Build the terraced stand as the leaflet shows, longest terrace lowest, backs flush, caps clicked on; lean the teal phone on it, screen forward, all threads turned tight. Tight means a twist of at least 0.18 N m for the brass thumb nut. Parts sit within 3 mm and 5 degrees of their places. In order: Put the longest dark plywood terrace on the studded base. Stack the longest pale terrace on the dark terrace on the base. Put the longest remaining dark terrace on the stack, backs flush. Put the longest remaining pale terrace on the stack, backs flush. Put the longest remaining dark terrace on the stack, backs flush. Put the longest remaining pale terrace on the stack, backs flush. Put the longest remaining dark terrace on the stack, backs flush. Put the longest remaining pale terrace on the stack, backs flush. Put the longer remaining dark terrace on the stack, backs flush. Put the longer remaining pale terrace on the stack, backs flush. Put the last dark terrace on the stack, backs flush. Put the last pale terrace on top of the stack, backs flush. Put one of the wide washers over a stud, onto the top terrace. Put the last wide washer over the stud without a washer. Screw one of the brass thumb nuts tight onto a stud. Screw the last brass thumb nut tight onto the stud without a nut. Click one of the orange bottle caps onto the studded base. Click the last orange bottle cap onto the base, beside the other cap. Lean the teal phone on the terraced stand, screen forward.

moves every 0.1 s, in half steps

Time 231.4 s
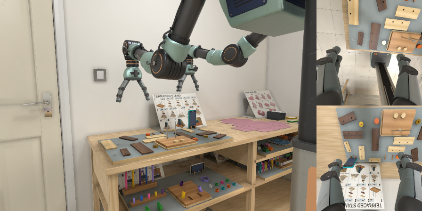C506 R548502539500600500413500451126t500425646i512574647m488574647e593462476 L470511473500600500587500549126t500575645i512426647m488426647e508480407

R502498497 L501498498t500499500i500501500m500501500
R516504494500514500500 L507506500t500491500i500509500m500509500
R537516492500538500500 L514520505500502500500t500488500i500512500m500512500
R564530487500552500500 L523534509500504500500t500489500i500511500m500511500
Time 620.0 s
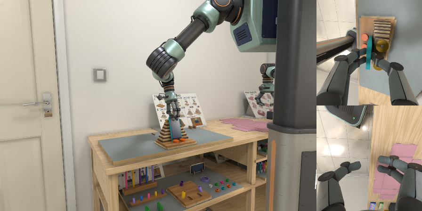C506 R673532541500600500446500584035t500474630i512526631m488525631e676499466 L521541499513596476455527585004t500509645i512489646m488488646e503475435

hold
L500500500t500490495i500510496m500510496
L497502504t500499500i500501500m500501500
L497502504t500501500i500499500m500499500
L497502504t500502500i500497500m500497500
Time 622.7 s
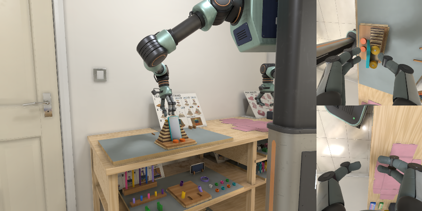C506 R673532541500600500446500584035t500474630i512526631m488525631e676499466 L512534500513596476455527585040t500529645i512472647m488472647e494463437

L453498474
L463496480
L480496487
L493496493
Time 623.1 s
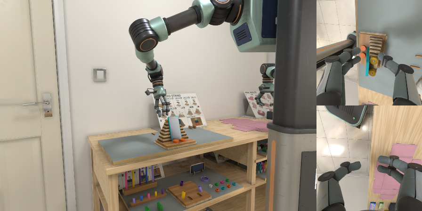C506 R673532541500600500446500584035t500474630i512526631m488525631e676499466 L505534496513596476455527585040t500529645i512472647m488472647e486448437

hold
hold
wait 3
L503498496
hold
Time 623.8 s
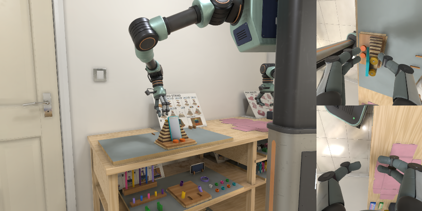C506 R673532541500600500446500584035t500474630i512526631m488525631e676499466 L505534496513596476455527585040t500529645i512472647m488472647e486447437

L501498496
hold
hold
hold
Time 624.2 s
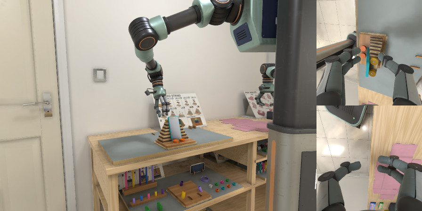C506 R673532541500600500446500584035t500474630i512526631m488525631e676499466 L505534496513596476455527585040t500529645i512472647m488472647e486447437

hold
hold
hold
hold
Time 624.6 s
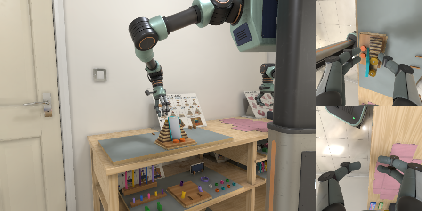C506 R673532541500600500446500584035t500474630i512526631m488525631e676499466 L505534496513596476455527585040t500529645i512472647m488472647e486447437

hold
hold
hold
hold
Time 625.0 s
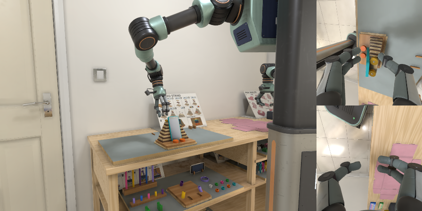C506 R673532541500600500446500584035t500474630i512526631m488525631e676499466 L505534496513596476455527585040t500529645i512472647m488472647e486447437

done
